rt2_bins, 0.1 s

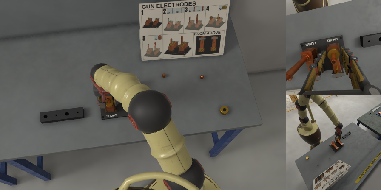R 576 83 107, 0 0 -100, 44 90 0, 50. Camera 38 174 1428, 35 -17 -92, -44 -90 0

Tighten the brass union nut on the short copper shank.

0 128 128 128 128 128 168 159
